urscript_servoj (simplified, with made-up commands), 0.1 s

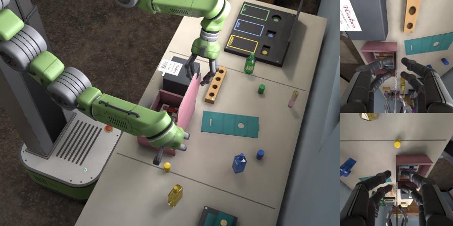R joints 10 34 16 56 81 -141 -130, 620 -189 963, -2 43 -90, -100 -3 0, 20, tips 18 -18 147, 18 18 147, -18 18 147, -18 -18 147. L joints -2 21 42 39 69 -124 -129, 616 71 963, 0 -42 -91, 100 1 -1, 20, tips 18 18 147, 18 -18 147, -18 -18 146, -18 18 147. Torso joints 780. Base. Camera 852 -795 2094, -20 51 -83, 93 37 0
right: servoj([0.1801, 0.5852, 0.2857, 0.9734, 1.4068, -2.4531, -2.2649])
right: rq_move(214)
right: set_thumb([0.018, -0.018, 0.147])
right: set_index([0.018, 0.018, 0.147])
right: set_middle([-0.018, 0.018, 0.147])
right: set_ring([-0.018, -0.018, 0.147])
left: servoj([-0.0385, 0.3687, 0.7266, 0.6866, 1.2005, -2.1698, -2.2466])
left: rq_move(214)
left: set_thumb([0.018, 0.018, 0.147])
left: set_index([0.018, -0.018, 0.147])
left: set_middle([-0.018, -0.018, 0.146])
left: set_ring([-0.018, 0.018, 0.147])
set_torso([0.780])
set_base([0.000, 0.000, 0.0000])

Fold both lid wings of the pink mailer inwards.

right: servoj([0.1760, 0.5775, 0.2715, 0.9848, 1.3836, -2.4232, -2.2880])
right: rq_move(215)
left: servoj([-0.0441, 0.3631, 0.7117, 0.6964, 1.1835, -2.1438, -2.2615])
left: set_index([0.018, -0.019, 0.146])
left: set_ring([-0.018, 0.019, 0.147])
set_base([0.000, 0.000, 0.0001])
